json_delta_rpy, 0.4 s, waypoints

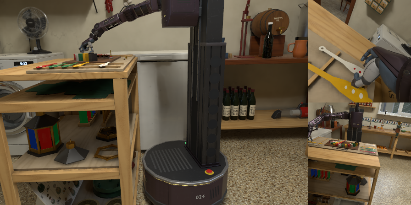R 561 -519 866, 3 17 -98, 98 -18 0, 25, tips 13 13 91, 13 65 92, 5 37 62, -9 34 56, -18 32 50. Base. Camera 419 1175 944, -19 -94 -27, -98 20 -2

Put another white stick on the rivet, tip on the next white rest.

{"arm": {"position": {"x": -1.2, "y": 1.6, "z": -12.1}, "rotation": {"roll": 0.0, "pitch": -0.2, "yaw": 0.4}, "grip": 0.22, "thumb": {"thumb_x": 1.0, "thumb_y": 5.0, "thumb_z": 0.0}, "index": {"index_x": 1.0, "index_y": -5.0, "index_z": 0.0}, "middle": {"middle_x": 0.0, "middle_y": 0.0, "middle_z": 0.1}, "ring": {"ring_x": 0.0, "ring_y": -0.1, "ring_z": 0.0}, "little": {"little_x": 0.2, "little_y": 0.1, "little_z": -0.2}}, "base": {"forward": -0.1, "left": 0.0, "turn_left": 0.0}}
